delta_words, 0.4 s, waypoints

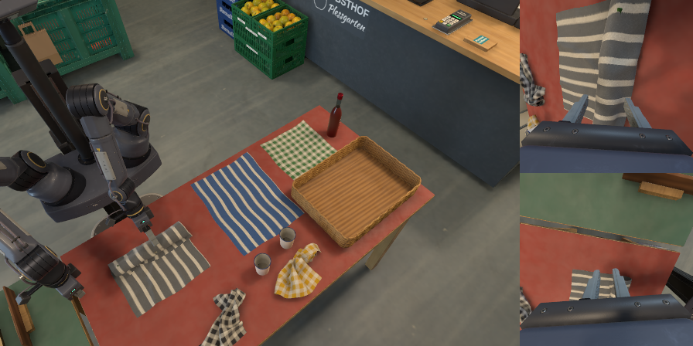R -565 1044 330, 0 100 0, -80 0 60, 22. L -409 1151 557, 28 89 -36, -55 46 70, 66. Base. Camera 1216, -1 80 59, 100 1 0

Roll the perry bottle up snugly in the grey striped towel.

R right 0 L right 6 down 22 near 9 tipaway 0
